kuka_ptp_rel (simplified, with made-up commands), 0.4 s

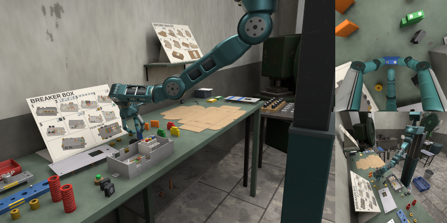R joints -19 49 43 -48 -89 -111, 610 71 50, -10 -22 -97, -58 81 -12, 26, tips 0 -25 152, 22 13 152, -11 7 147. Torso joints 712. Base. Camera -152 810 433, 58 -77 -27, -80 -59 -6

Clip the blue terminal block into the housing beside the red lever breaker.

PTP_REL {A1 0.00, A2 -0.21, A3 5.40, A4 -0.04, A5 -3.46, A6 -3.87}
GRIP(10.7)
